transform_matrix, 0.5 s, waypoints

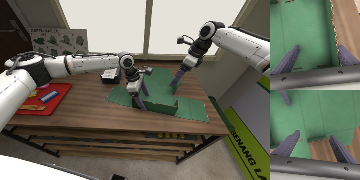R 633 -97 100, 8 22 -97, 94 -33 0, 90. L 505 47 17, 1 -38 -92, -100 0 -2, 95. Base. Camera 147 19 461, 69 17 -71, 24 -97 0
right matrix: 0.319 0.944 0.082 0.633 0.917 -0.329 0.225 -0.097 0.239 0.003 -0.971 0.100; gripper: 0.090
left matrix: -0.006 -1.000 0.014 0.505 -0.925 0.000 -0.380 0.047 0.380 -0.015 -0.925 0.017; gripper: 0.095
base: 0.000 0.000 0.000

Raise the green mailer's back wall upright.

right matrix: -0.001 0.998 0.060 0.636 0.984 -0.010 0.176 -0.115 0.177 0.059 -0.982 0.099
left matrix: 0.013 -1.000 -0.029 0.503 -0.926 -0.001 -0.377 0.048 0.377 0.031 -0.926 0.006; gripper: 0.093
